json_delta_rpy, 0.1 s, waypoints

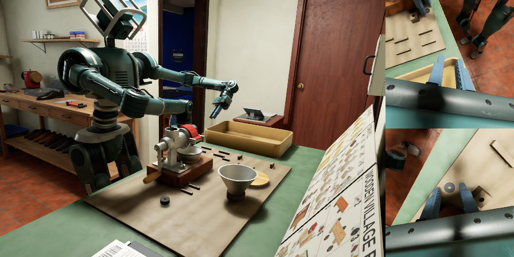R 397 16 32, 0 0 -100, 79 61 0, 36. L 439 299 147, -29 -63 -72, -74 63 -24, 22. Base. Camera 852 -991 450, -37 89 -27, 92 39 3

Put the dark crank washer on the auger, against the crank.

{"right": {"position": {"x": 0.0, "y": 0.0, "z": -13.0}, "rotation": {"roll": 0.2, "pitch": -0.1, "yaw": 0.0}}, "left": {"position": {"x": -0.1, "y": 0.1, "z": 0.0}, "rotation": {"roll": 0.0, "pitch": 0.2, "yaw": 0.1}}, "base": {"forward": -0.1, "left": 0.2, "turn_left": 0.0}}
